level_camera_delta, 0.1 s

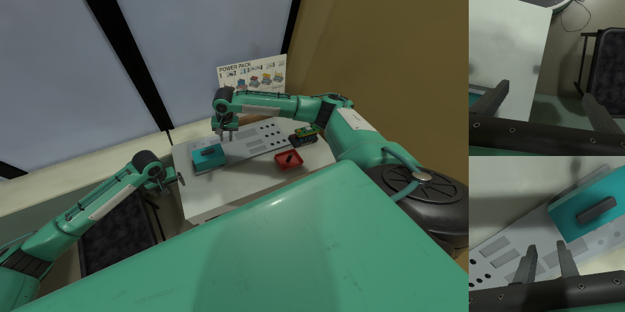R -38 568 477, 0 100 0, -100 0 0, 30. L -283 648 260, 0 100 0, -91 0 -41, 110. Base. Camera 1493, 0 83 55, 100 0 0

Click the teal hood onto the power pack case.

R444512482500475500500 L500500500500500500500
